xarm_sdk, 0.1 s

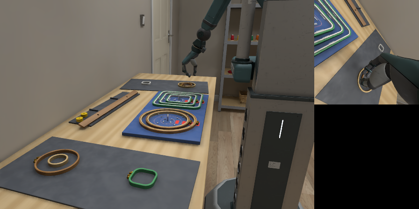R 238 410 97, 16 -26 -95, 6 97 -25, 13, tips 15 33 125, 21 61 125, 4 61 125. Base. Camera -1135 293 400, 92 22 -34, 23 -97 0
arm.set_servo_cartesian([237.9, 410.4, 97.2, -165.1, 9.8, 179.3])
arm.set_gripper_position(115)
arm.move_thumb(15.3, 32.8, 124.5)
arm.move_index(21.0, 60.9, 125.3)
arm.move_middle(4.3, 60.6, 125.2)
base.move(0.0, 0.0, 0.0)

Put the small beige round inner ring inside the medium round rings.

arm.set_servo_cartesian([256.2, 401.1, 96.6, -171.2, 6.8, 165.4])
arm.set_gripper_position(111)
arm.move_thumb(15.2, 32.8, 124.6)
arm.move_index(21.0, 61.1, 125.3)
arm.move_middle(3.6, 60.6, 125.2)
